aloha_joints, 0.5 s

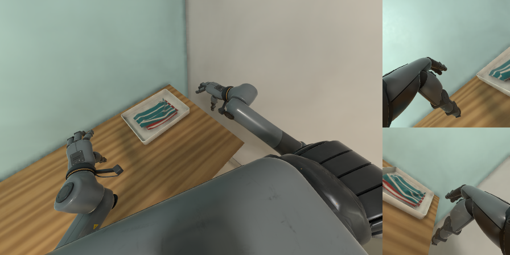R joints -15 47 -7 132 29 -44 18, 517 -270 1013, 36 11 -93, 89 27 38, 96, tips 17 -13 122, 29 105 124, 6 107 125, -18 107 121. L joints -29 46 -27 140 -44 -54 75, 435 242 1029, 55 11 -83, -81 -16 -56, 96, tips 17 13 122, 29 -106 123, 6 -107 125, -18 -107 121. Torso joints 747. Base. Head -22 58. Camera 113 -26 1487, 49 -20 -85, -38 -93 0
[-0.498, 0.804, -0.465, 2.449, -0.763, -0.950, 1.313, 1.00, 0.017, 0.013, 0.122, 0.029, -0.106, 0.123, 0.006, -0.107, 0.125, -0.018, -0.107, 0.121, -0.255, 0.823, -0.117, 2.297, 0.500, -0.763, 0.314, 1.00, 0.017, -0.013, 0.122, 0.029, 0.105, 0.124, 0.006, 0.107, 0.125, -0.018, 0.107, 0.121, 0.747, 0.000, 0.000, 0.000, -0.385, 1.011]

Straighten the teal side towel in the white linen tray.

[-0.503, 0.804, -0.462, 2.447, -0.766, -0.945, 1.317, 1.00, 0.017, 0.013, 0.122, 0.029, -0.107, 0.124, 0.006, -0.107, 0.125, -0.018, -0.106, 0.121, -0.260, 0.825, -0.110, 2.305, 0.504, -0.778, 0.319, 1.00, 0.017, -0.013, 0.122, 0.029, 0.106, 0.124, 0.006, 0.108, 0.125, -0.018, 0.107, 0.121, 0.747, 0.000, 0.000, 0.000, -0.374, 1.009]
